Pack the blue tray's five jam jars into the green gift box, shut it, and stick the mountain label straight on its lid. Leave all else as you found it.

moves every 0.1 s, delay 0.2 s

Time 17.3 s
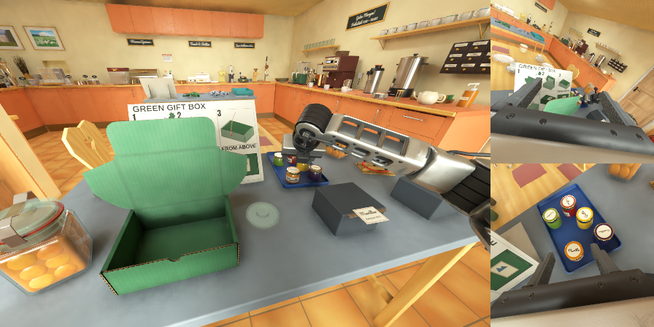C529 R542572376511577563599500483069e596544304 L432489299544507590588475459110e383553258 E488529

Re502483498
hold
hold
hold
R501510505
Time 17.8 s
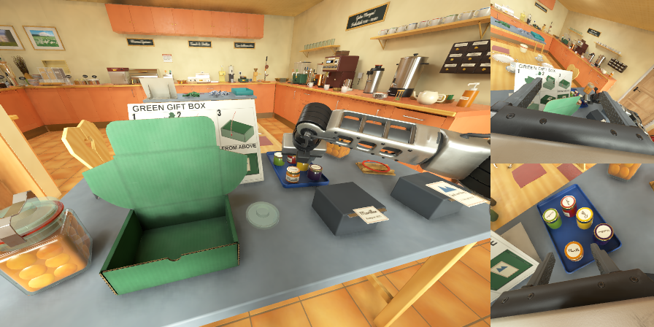C529 R542571376511577563599500483069e597537303 L432489299544507590588475459110e383552258 E488529

R501520509
R501528511
R501528511
R501525507
R501519503
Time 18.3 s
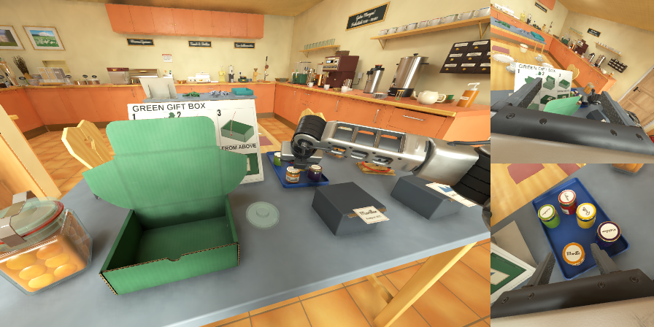C529 R543581380511577563599500483069e596542304 L432489299544507590588475459110e383552258 E488529

R500511500
hold
hold
R500500500500500500460
R500500500500500500460
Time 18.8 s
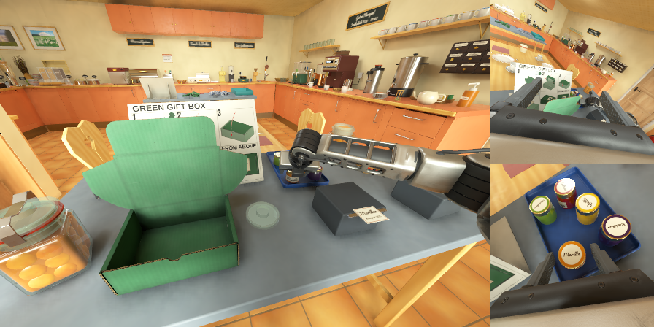C529 R543587381511577563599500483069e596544304 L432489299544507590588475459110e383552258 E488529

R500500500500500500460
R500500500500500500490
R500500500500500500490
R500500500500500500490
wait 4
R500484500
R499468498
R493460490500497500500
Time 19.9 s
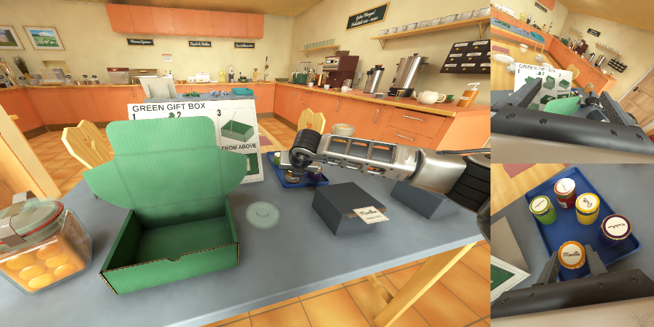C529 R543585381511577563599500483047e596543304 L432489299544507590588475459110e383552258 E488529

R486465479500495500500
R478476467500492500500
R472487458500490500500e505490496
R469492454500488500500e502493498
R468493453500488500500e500495500
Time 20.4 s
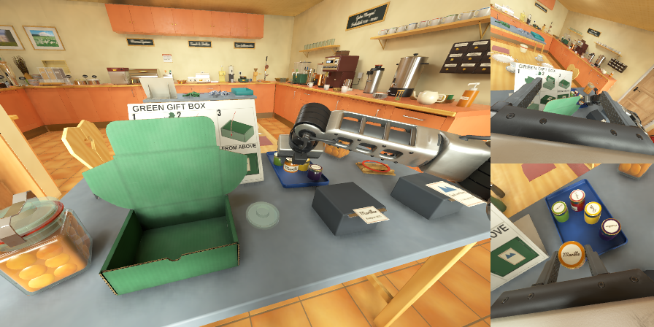C529 R534570367503577564600500494047e597537303 L432489299544507590588475459110e383552258 E488529

R467494453500488500500
R466493454500488500500
R465494455499488500500
R463494457499488500500
R458494462500488500500
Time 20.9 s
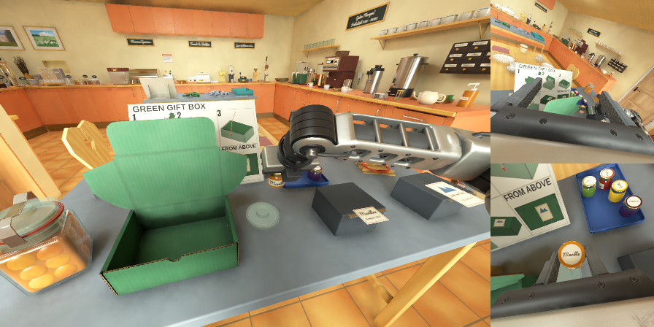C529 R517566343489576564599500516047e594535305 L432489299544507590588475459110e383553258 E488529

R453494467500489500500e462489518
R449495474500489500500e454488517
R446496481500490500500e452492516
R445498484500492501500e448493512
R445499486500494501500
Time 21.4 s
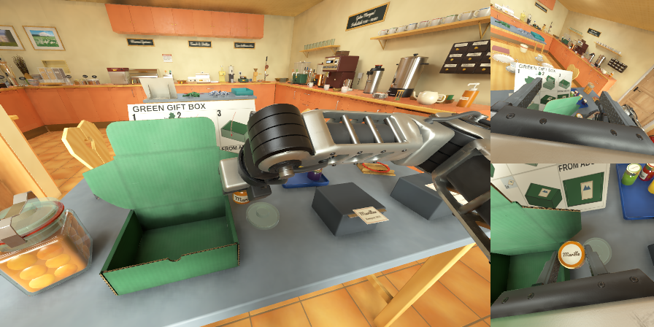C529 R492564327477576560593499536047e573530314 L432489299544507590588475459110e383553258 E488529

R446499486
R447498485
R448498482500502500500
R450498481500504500500
R458498483500504501500
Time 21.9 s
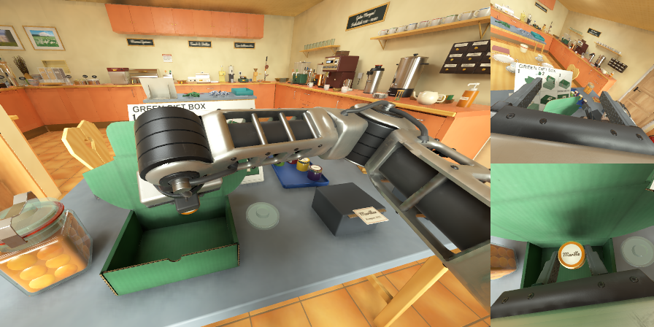C529 R463563318475577559592500540047e542527315 L432489299544507590588475459110e383553258 E488529

R469498487500503501500
R483499492
R494499497500501500500
hold
hold
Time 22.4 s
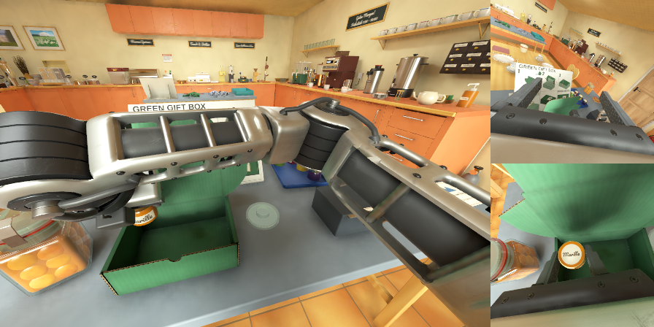C529 R449563312478577560594500535047e526526310 L432489299544507590588475459110e383553258 E488529

R498508511500501500500
R495518521501502500500
R495530519
R497537509
R499539504
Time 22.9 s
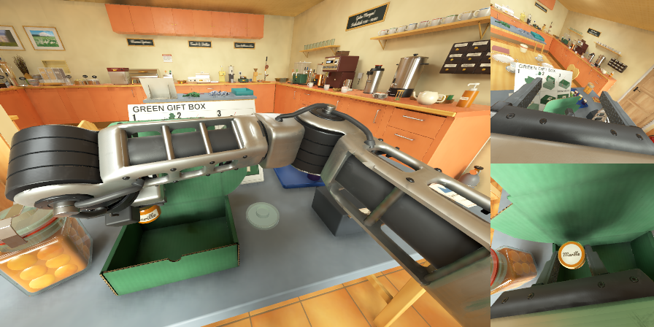C529 R447570319479576561594500533047e526530311 L432489299544507590588475459110e383553258 E488529

R500536502
R500529501
R500520500499500500510
R500511500499500500509
R501504500500500500500
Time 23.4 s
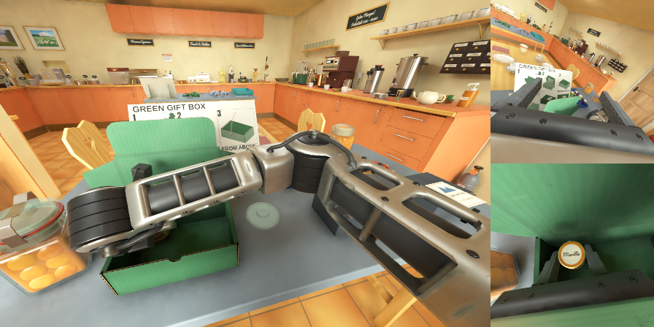C529 R447587320479577561594500533055e526539312 L432489299544507590588475459110e383553258 E488529

hold
hold
hold
R500485499
R500469498
R502456497
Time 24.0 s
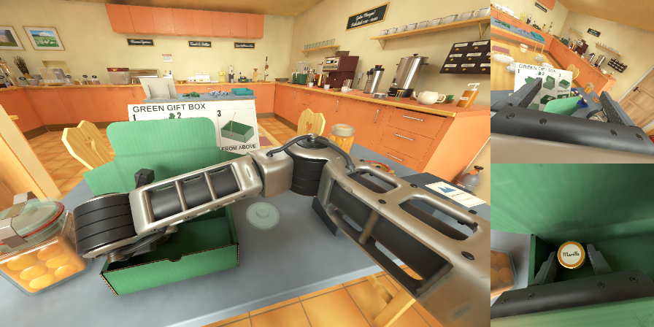C529 R447587320479577561594500533056e526538312 L432489299544507590588475459110e383553258 E488529

R508454498
R525465502
R541481507500499500503
R550492510
R552496510e554498508
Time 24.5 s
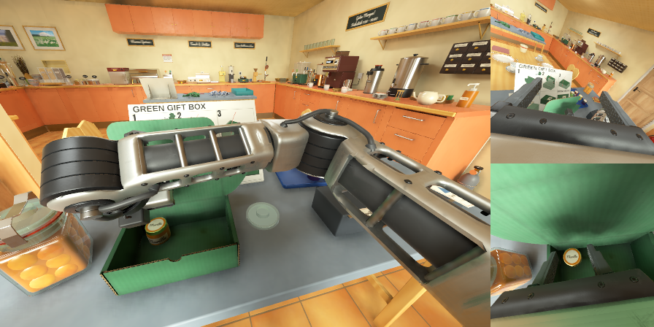C529 R454567320479576561594500533056e536529314 L432489299544507590588475459110e383553258 E488529

R553498511500501500500e555499504
R553498512500503500504e554500500
R553499513499504499500
R553499514499505499500
R553501514500506500500
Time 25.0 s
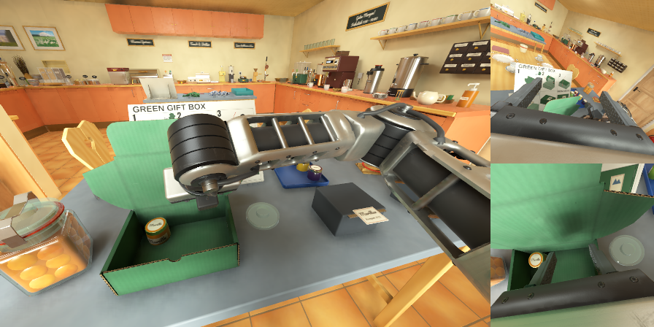C529 R482565326479576561595501532063e564529315 L432489299544507590588475459110e383553258 E488529

R553502515500506500504
R551502518500507499500
R550502521500507499500
R548502525500508500500e541505476
R546503529500509500503
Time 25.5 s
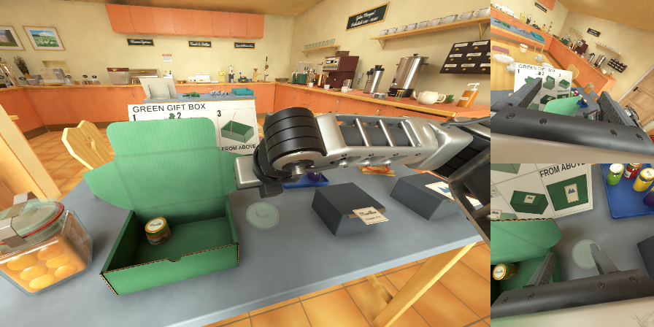C529 R510565334486576563598500521067e591533307 L432489299544507590588475459110e383553258 E488529

R544502533500509500500
R542503535500509500500
R541503536500510500500
R540504536500510499500
R540505537500509499500
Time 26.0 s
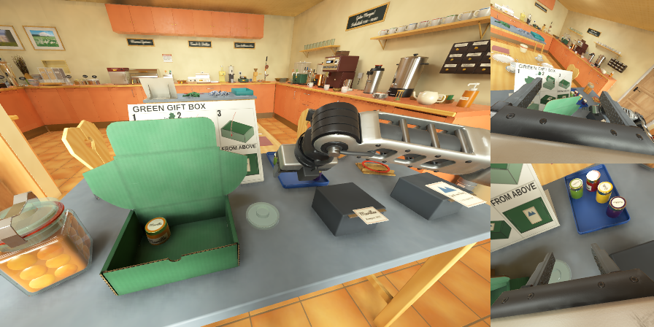C529 R534567351496577564600501506070e605537296 L432489299544507590588475459110e383553258 E488529

R540507537500509500500e508501492
R539507537500509500500
R537506536501509500500
R531507530501508500500
R524505523501506500500
